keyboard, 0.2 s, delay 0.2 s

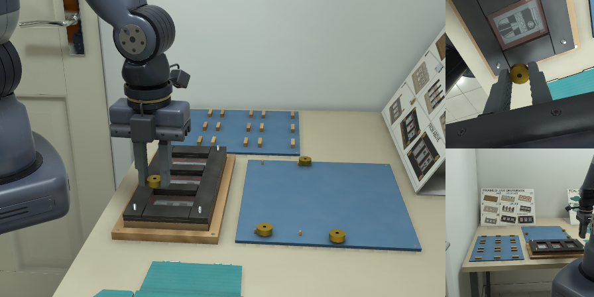R -112 390 787, 0 100 0, 98 0 -20, 24. Base. Camera 480, -1 40 92, 100 2 0

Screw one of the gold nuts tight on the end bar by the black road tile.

> a7 w1 q5 x2
